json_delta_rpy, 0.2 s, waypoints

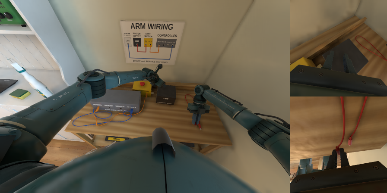R 431 -265 49, -52 -4 -85, 13 -99 -3, 12. L 670 -47 132, 46 -52 -72, -75 -66 0, 30. Base. Camera 107 11 612, 66 9 -75, 13 -99 0

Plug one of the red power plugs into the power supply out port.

{"right": {"position": {"x": 5.2, "y": 9.0, "z": 1.4}, "rotation": {"roll": 3.7, "pitch": -3.3, "yaw": 7.9}, "grip": 0.00}, "left": {"position": {"x": -12.2, "y": 1.0, "z": -6.0}, "rotation": {"roll": 0.0, "pitch": 0.0, "yaw": -8.5}}}
